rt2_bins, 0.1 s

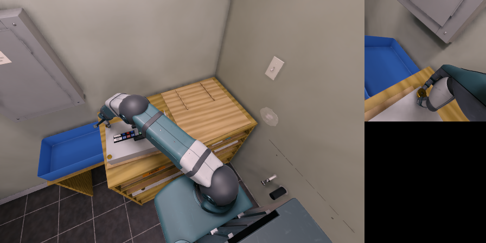R 694 360 96, -4 11 -99, 95 32 0, 9, tips 12 30 124, 15 63 125, 7 45 63. Base. Head -24 54. Camera 7 142 870, 54 -24 -81, -41 -91 0

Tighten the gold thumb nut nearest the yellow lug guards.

0 128 128 128 132 130 122 255 128 128 128 128 128 128 128 128 128 128 128 128 128 128
